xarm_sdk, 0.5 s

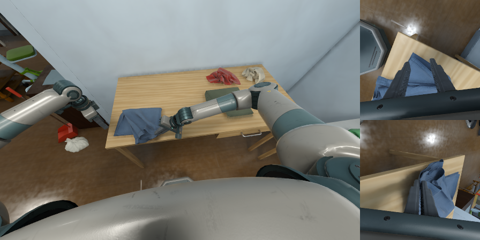R 474 80 851, 11 65 -75, 16 74 66, 5. L 544 379 922, 0 0 -100, 82 57 0, 47. Base. Head -9 57. Camera 125 -9 1525, 53 -8 -84, -15 -99 0
right.set_servo_cartesian([473.6, 80.0, 851.2, 138.8, -1.2, 169.1])
right.set_gripper_position(31)
left.set_servo_cartesian([544.2, 378.8, 921.8, -179.8, 0.1, 124.5])
left.set_gripper_position(313)
base.move(0.0, 0.0, 0.0)
head.move(-8.7, 57.3)

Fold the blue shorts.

right.set_servo_cartesian([465.6, 72.9, 836.8, 128.1, -0.3, 179.6])
right.set_gripper_position(0)
left.set_servo_cartesian([544.2, 378.9, 921.7, -179.8, 0.1, 124.5])
